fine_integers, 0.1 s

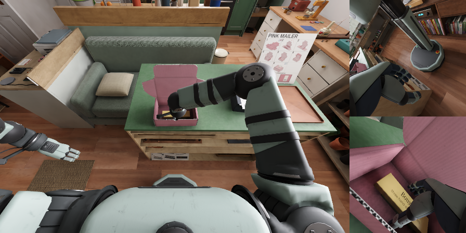R 502 3 878, 0 -1 -100, 100 2 0, 81, tips 13 -10 104, 18 89 104, 3 89 105, -11 87 103. L 251 469 917, 5 17 -98, 26 95 18, 36, tips 13 -15 104, 17 -64 105, 3 -64 105, -11 -64 102. Base. Head 0 57. Camera 123 3 1442, 54 0 -84, 0 -100 0
50231,262,87831,21922,22398,-75,8060,1253,-962,10353,1751,8862,10439,334,8881,10546,-1067,8733,10255,25095,46857,91652,4073,30796,2766,3642,1287,-1457,10419,1718,-6359,10493,345,-6360,10538,-1053,-6411,10216,0,0,0,-17,9992

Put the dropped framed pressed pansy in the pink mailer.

50242,264,87842,21923,22397,-69,8060,1253,-1030,10363,1735,8847,10494,341,8923,10540,-1061,8937,10248,25108,46861,91650,4074,30795,2782,3629,1294,-1460,10419,1747,-6404,10512,353,-6421,10532,-1103,-6442,10257,2,-3,-2,-16,9984
